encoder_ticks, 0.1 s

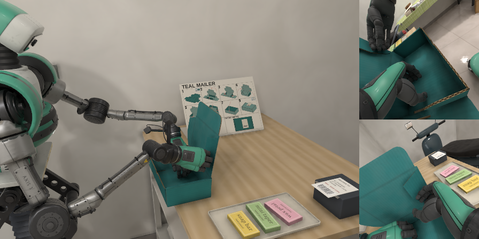R joints 13 17 -14 107 20 -49 76, 573 -102 144, 41 76 -50, 85 -52 -11, 25, tips 15 26 124, 21 67 125, 4 66 125, -13 68 122, -27 69 109. L joints 49 18 -51 66 75 -68 -57, 522 21 17, -1 -1 -100, -10 100 -1, 43, tips 16 -18 124, 21 -75 125, 4 -76 125, -12 -76 122, -28 -79 110. Torso joints 317. Base. Camera 271 -985 624, 25 91 -35, 96 -28 -5
2193,2241,1883,3269,2274,1488,2916,25,15,26,124,21,67,125,4,66,125,-13,68,122,-27,69,109,2610,2254,1466,2797,2904,1279,1394,43,16,-18,124,21,-75,125,4,-76,125,-12,-76,122,-28,-79,110,317,0,0,2048

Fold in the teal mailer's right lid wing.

2149,2326,1887,3306,2382,1551,2840,26,15,26,124,21,67,125,4,70,126,-12,68,122,-27,70,110,2604,2251,1466,2785,2907,1285,1381,43,15,-18,124,21,-75,125,4,-76,125,-12,-76,122,-28,-78,109,317,0,0,2048
